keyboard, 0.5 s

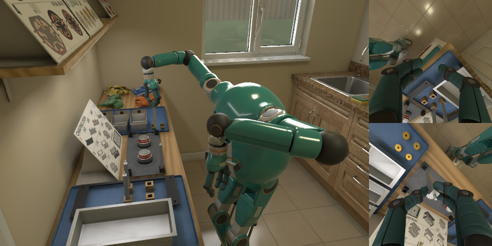R -187 557 1413, 8 99 -8, 80 -11 -58, 9, tips 0 -13 145, 12 14 146, -12 14 146. L 97 576 692, 1 100 0, -62 0 -78, 31, tips 0 25 145, 12 -24 147, -12 -24 147. Base. Camera 775, -1 43 90, 100 1 0

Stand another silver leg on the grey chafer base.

R> a1 f27 w22 x9
